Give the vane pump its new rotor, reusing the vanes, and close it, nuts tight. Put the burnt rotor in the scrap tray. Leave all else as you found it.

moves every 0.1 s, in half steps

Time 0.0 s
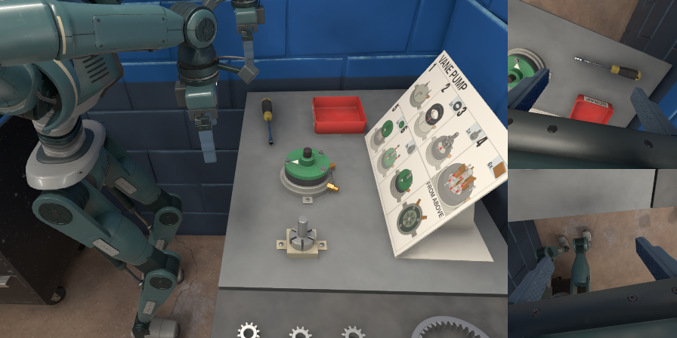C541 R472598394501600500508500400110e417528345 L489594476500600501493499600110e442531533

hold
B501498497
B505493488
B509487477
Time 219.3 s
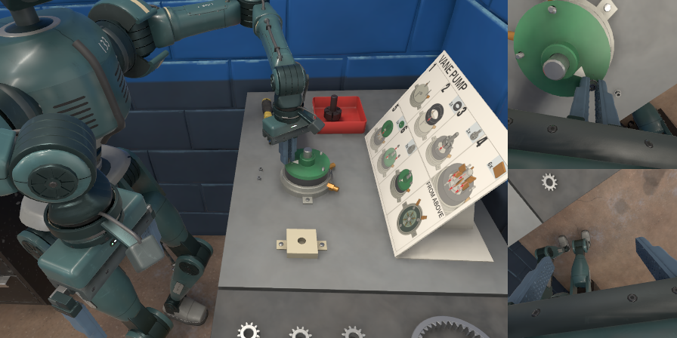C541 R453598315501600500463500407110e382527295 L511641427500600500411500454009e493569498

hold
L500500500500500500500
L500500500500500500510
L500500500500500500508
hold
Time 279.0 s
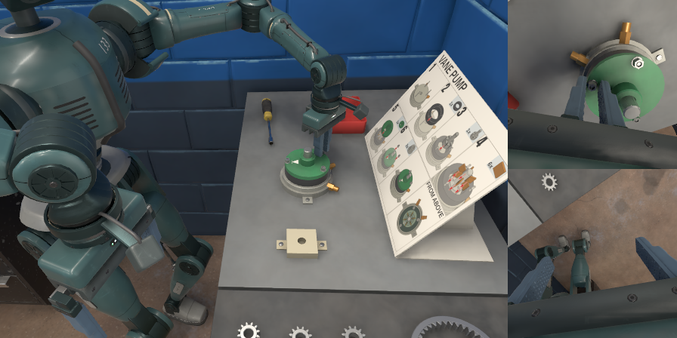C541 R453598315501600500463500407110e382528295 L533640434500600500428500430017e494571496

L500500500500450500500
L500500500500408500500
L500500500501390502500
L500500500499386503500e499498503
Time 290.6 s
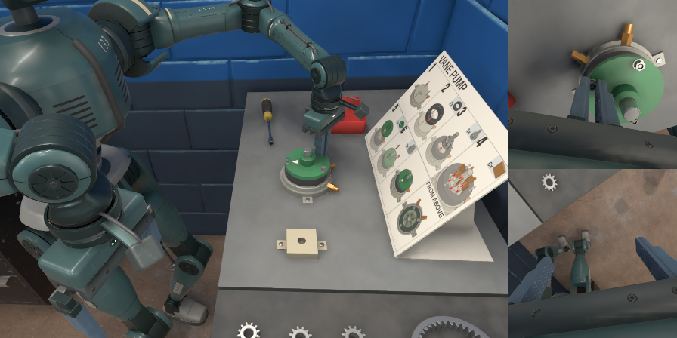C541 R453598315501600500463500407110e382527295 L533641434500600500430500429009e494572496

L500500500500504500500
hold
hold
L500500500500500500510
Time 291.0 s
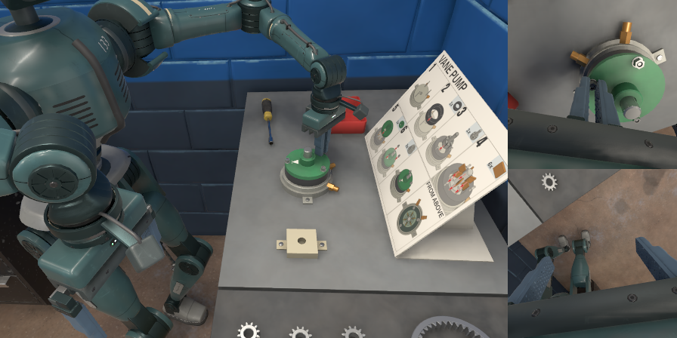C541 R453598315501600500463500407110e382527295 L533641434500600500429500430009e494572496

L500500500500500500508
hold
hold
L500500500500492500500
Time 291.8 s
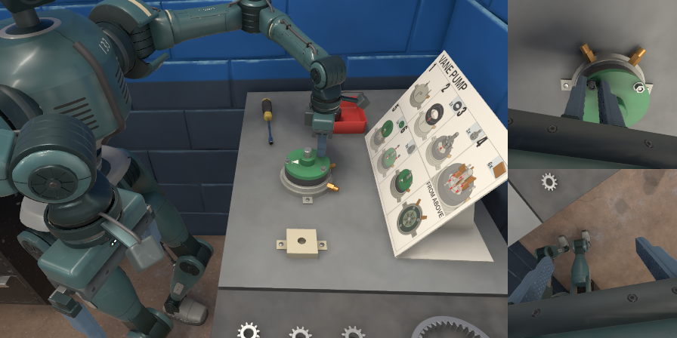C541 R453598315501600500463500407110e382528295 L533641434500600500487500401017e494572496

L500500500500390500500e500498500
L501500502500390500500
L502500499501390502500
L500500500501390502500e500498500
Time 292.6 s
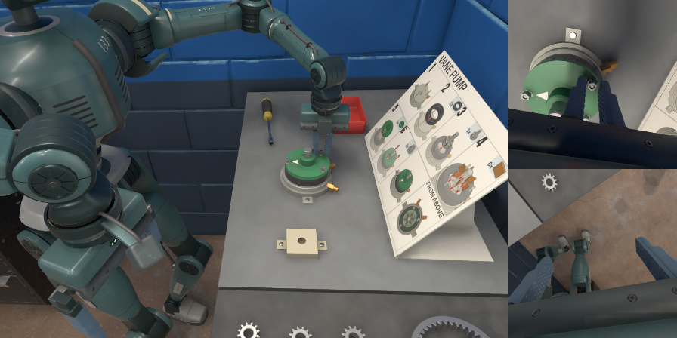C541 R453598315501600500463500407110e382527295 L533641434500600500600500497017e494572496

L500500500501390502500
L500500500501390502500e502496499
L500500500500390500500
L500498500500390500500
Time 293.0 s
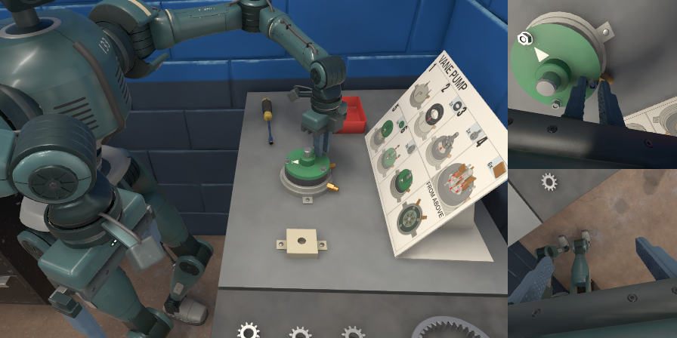C541 R453598315501600500463500407110e382528295 L533641433500600500569500572017e494572496

L500500500501390502500
L500502500501392502500e500498500
L500500500500392500500
L500498500500398500483
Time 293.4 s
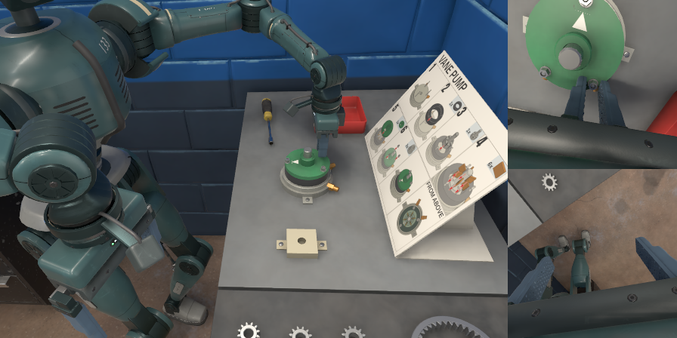C541 R453598315501600500463500407110e382528295 L533641434500600501493500600017e494572496

L500500500498436501500
L500500500498478501500
hold
hold
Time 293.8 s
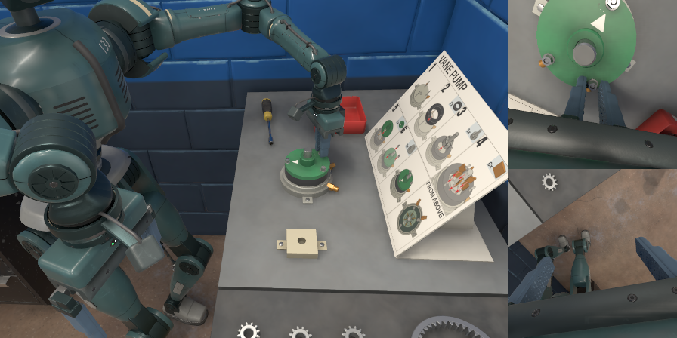C541 R453598316501600500463500407110e382528295 L533641434500600500475500597014e494572496

hold
hold
hold
L500500500500508500500
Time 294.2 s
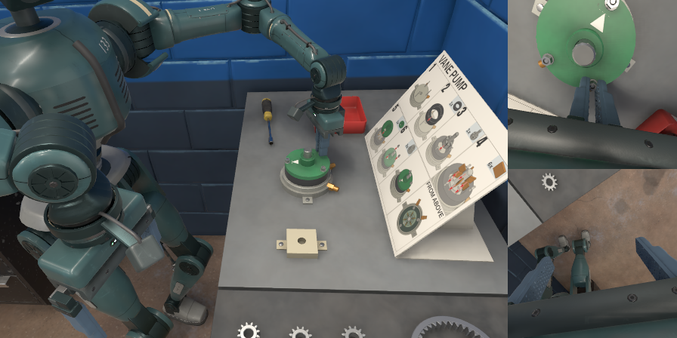C541 R453598316501600500463500407110e382528295 L533641434500600500476500597009e494572496

L500500500500548500500e503492497
L500500500500590500500
L500500500499608498500
L500500500499612498500
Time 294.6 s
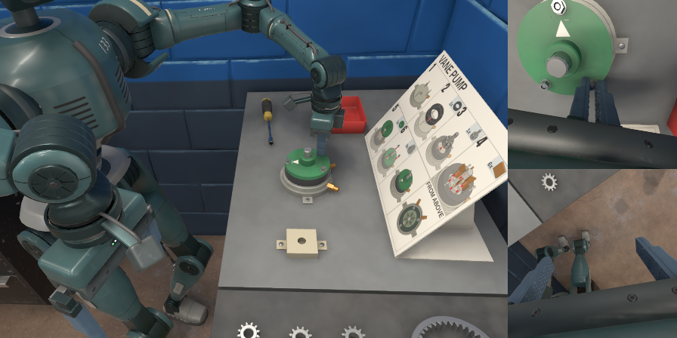C541 R453598315501600500463500407110e382528295 L533641434500600500541500591009e494572496

L500500500499614498500e503496497
L500500500501614497500
L500500500501612497500
L500500500500612500500
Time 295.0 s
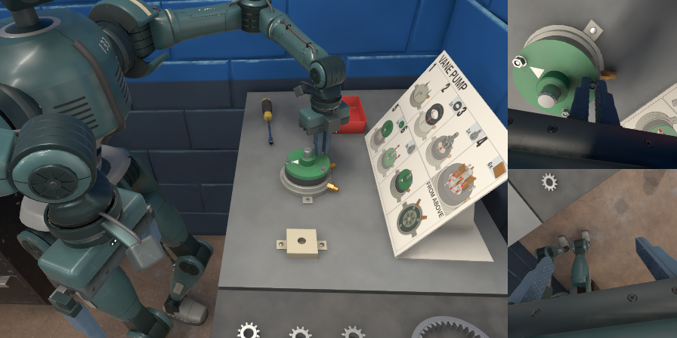C541 R453598315501600500463500407110e382528295 L533641434500600500596500528009e494572496

L500502500500612500500e500498500
L500502500499612498500
L502502499499614498500
L502500499499614498500e499500503
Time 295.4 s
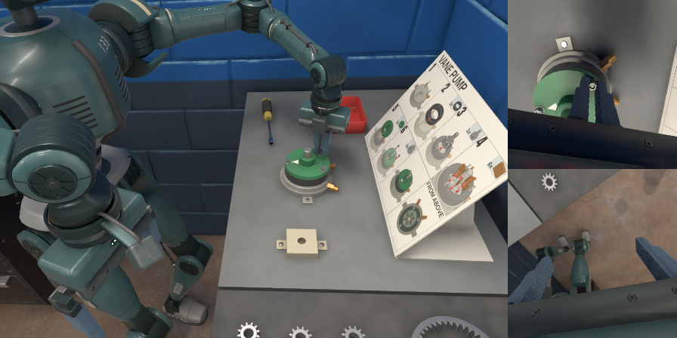C541 R453598316501600500463500407110e382528295 L533641434500600500584500445009e494572496

L502500499499612498500
L502500499499612498500
L502500499499612498500e499498503
L502500499499612498500
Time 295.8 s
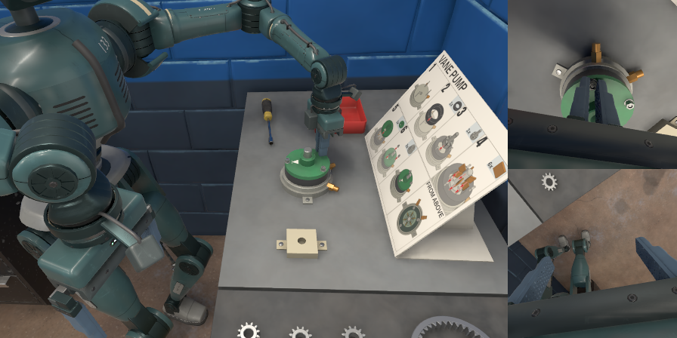C541 R453598316501600500463500407110e382528295 L533641434499600500513500401009e494572496

L502500499499612498500
L502500499499606496500e502494499
L502500499499566498500
L502500499499522498500
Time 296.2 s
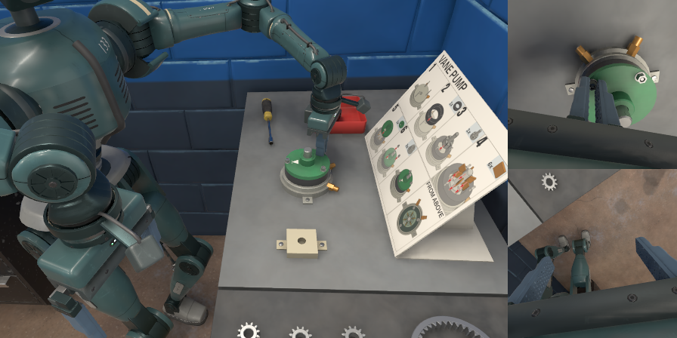C541 R453598315501600500463500407110e382528295 L533641434500600500454500411009e494572496

hold
hold
L502500499500500500510
L502500499500500500509
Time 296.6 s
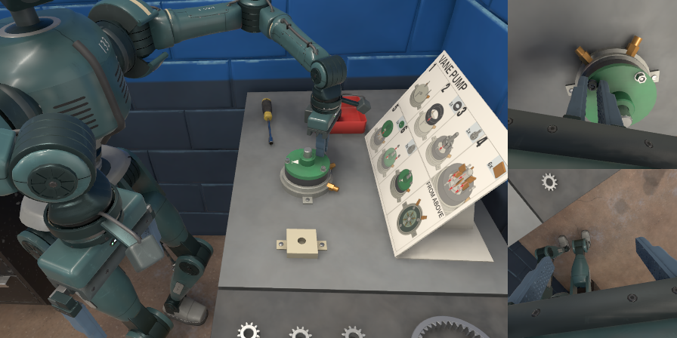C541 R453598315501600500463500407110e382528295 L533641434500600500454500411018e494572496

hold
L498502501
L498490501
L500468500
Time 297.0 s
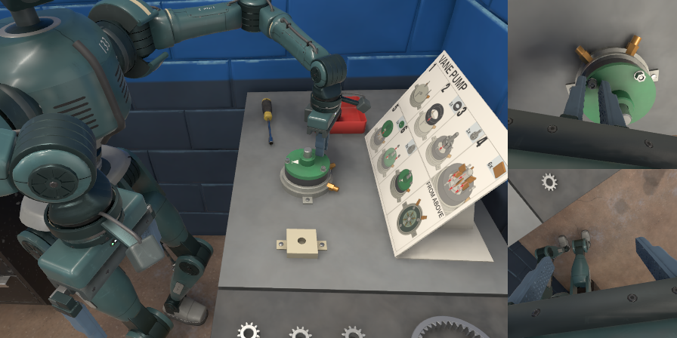C541 R453598315501600500463500407110e382528295 L533639434500600500454500411018e494571496

L500450500
L499440503500498500500
L494450513500492500500
L489476528500480500500
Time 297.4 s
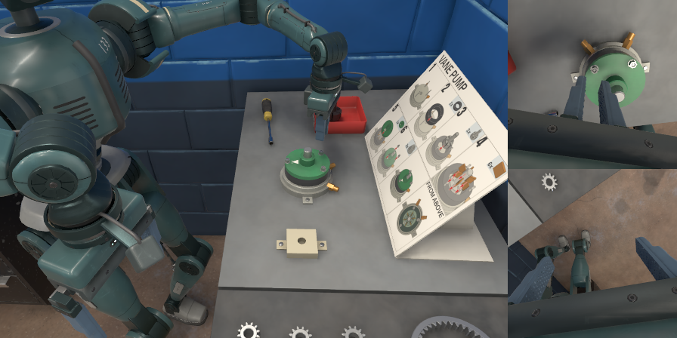C541 R453598315501600500463500407110e382528295 L532628436500600500458500409018e493567498

L481494547500464500534
L474500569501448502500
L466500587501436502500
L461500597500428500500
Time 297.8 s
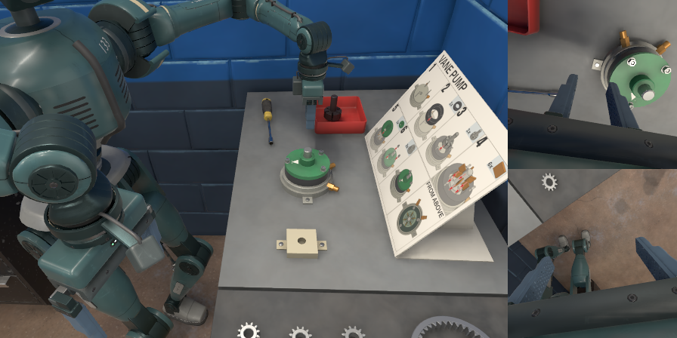C541 R453598315501600500463500407110e382528295 L526628452500600500499500400044e485568511

L461500602500426500500e432502580
L459502602501424502500e427504574
L459502602501422502500e421510569
L459500602501424502500e414512561
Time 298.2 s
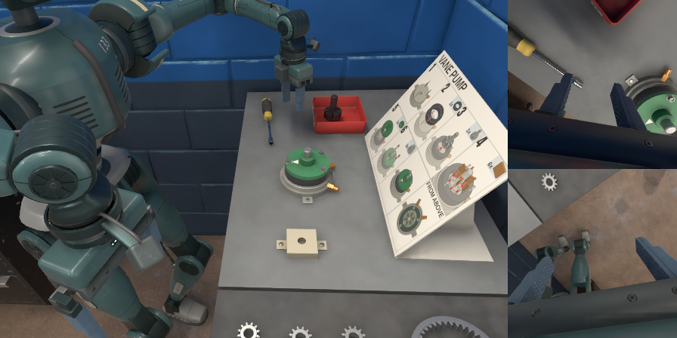C541 R453598315501600500463500407110e382528295 L516628474500600500555500416052e469569528

L461500602501424502500
L461502602500424500500
L461512602500424500500
L461532602501424502500
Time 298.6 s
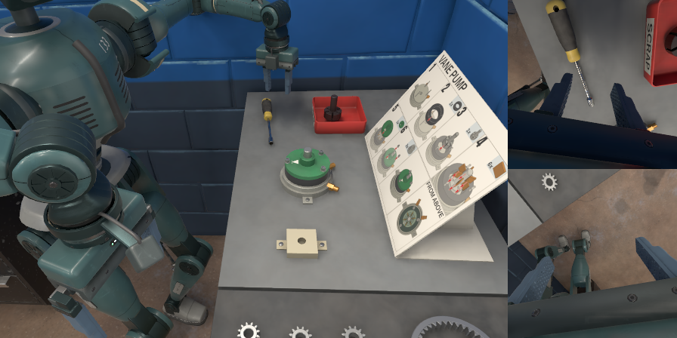C541 R453598315501600500463500407110e382528295 L507630497501600500592499461052e448572539

L464554592501432502500e422512520
L469572579500442500500e439510514
L497502503500498500500
hold
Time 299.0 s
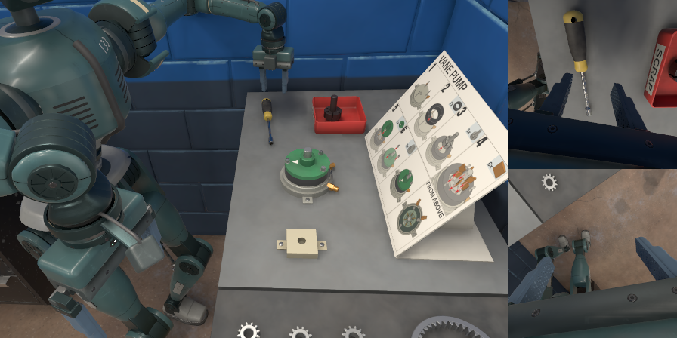C541 R453598315501600500463500407110e382528295 L506632500500600500595500470052e443572541

L499502503
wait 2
R499498503 L501500502
R500498506 L502500506 B500498500
R502500510 L502500510 B501496500
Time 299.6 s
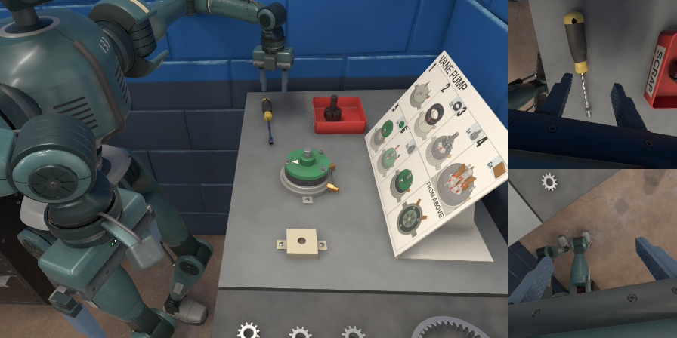C541 R453598316501600500463500407110e382527295 L506632501500600500595500470052e442572541

R501500515 L500500513 B502493500
R502500516 L503500514 B503491499
R502500518 L503500520 B503489499
R502500523 L503500525 B503488500
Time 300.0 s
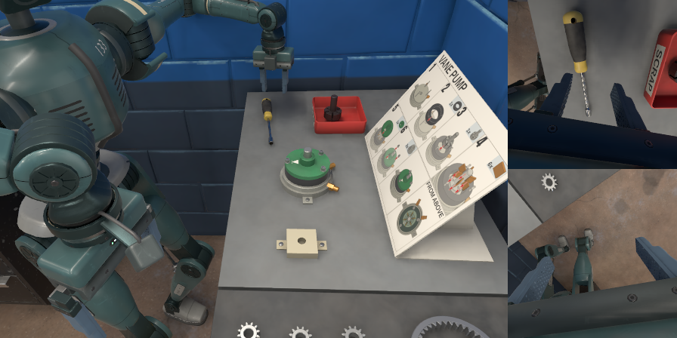C541 R453598315501600499463500407110e383526292 L506632500500600500595500470052e441572537

R503500526 L503500526 B503487500
R504500528 L503500526 B504486500
R504500528 L503500526 B504486500
R504500528 L504498528 B504486500
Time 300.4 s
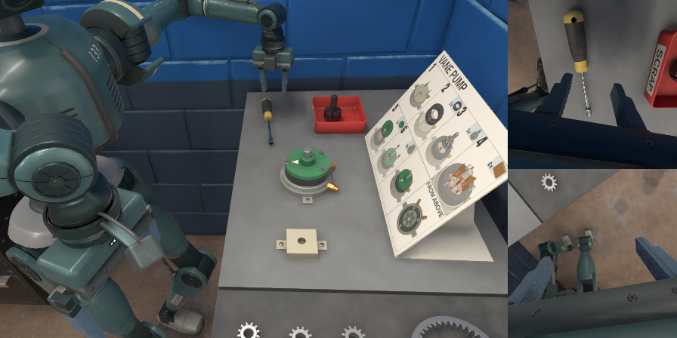C541 R453598315501600499463500407110e385524288 L506632500500600500595500470052e438572532

R504500528 L504500528 B504486500
R503500526 L503500526 B504486500
R503500525 L503500525 B503487500
R502500523 L502500523 B503489500
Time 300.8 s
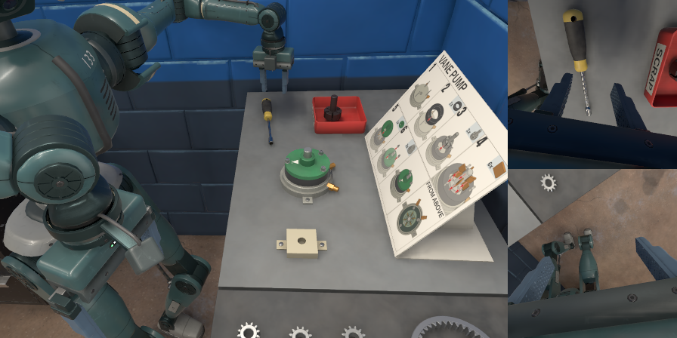C541 R453598315501600499463500407110e388521284 L506632500500600500595500470052e435572526

R501500521 L503500520 B502491500
R503500514 L504500516 B502492500
R502500510 L502500510 B502494500
R500500506 L499500504
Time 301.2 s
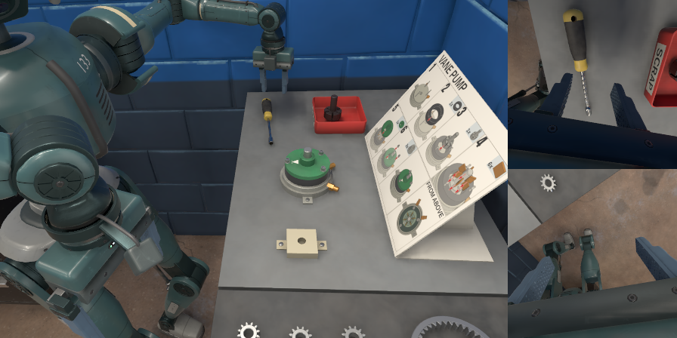C541 R453598315501600500463500407110e389520282 L506632499500600500595500470052e434572522

hold
hold
hold
hold
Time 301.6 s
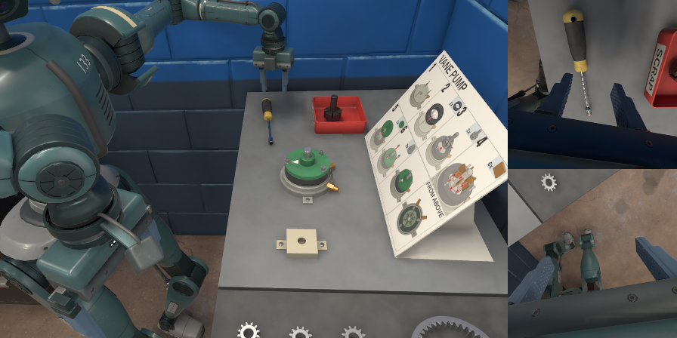C541 R453598315501600500463500407110e389520282 L506632500500600500595500470052e434572522

L497510510500492500500
L492524524500484500500
L481546547500468500500
L476564562500456500500
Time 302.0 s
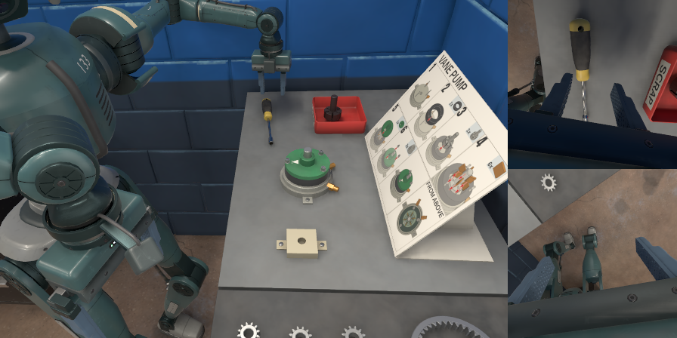C541 R453598315501600500463500407110e389520282 L503638505500600500599500483052e431572523

L479558553500462500500
L487540535500476500500
L494520517500488500500
hold
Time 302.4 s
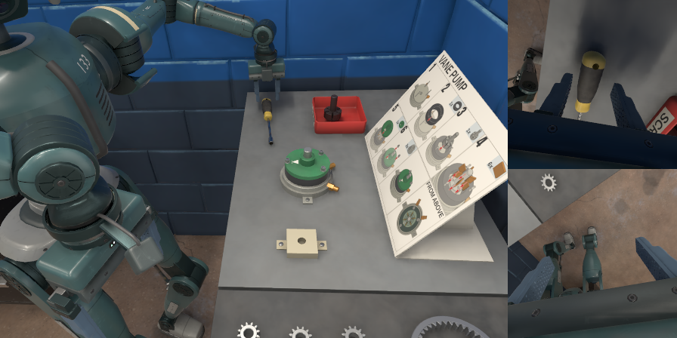C541 R453598315501600500463500407110e389520282 L500647514500600500600500503052e429572523

hold
L500500500
L500502500500500500494
L499506498
L499510498
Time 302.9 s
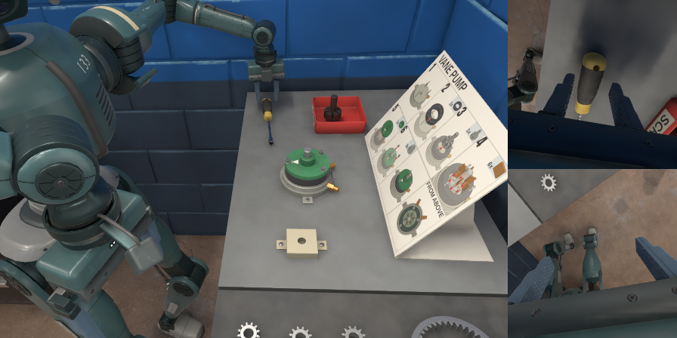C541 R453598315501600500463500407110e389520282 L500648514500600500600500504046e429572523

L499520496500502500500
L498526494500504500500
L499522496
L497516499
